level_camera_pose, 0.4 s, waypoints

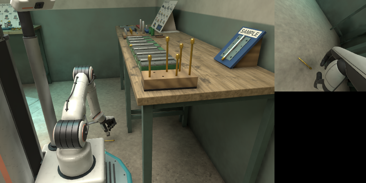R -245 1000 1308, 30 95 -2, 0 2 100, 13, tips 25 43 154, 24 93 157, 9 62 105, -14 57 93, -30 55 85. Base. Camera 1118, -1 43 90, 100 2 0
R439750577530595498500502600013t500500500i500500500m500500500r500500500l500500500 B500500500

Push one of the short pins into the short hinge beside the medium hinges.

R444767583530595499500501600013
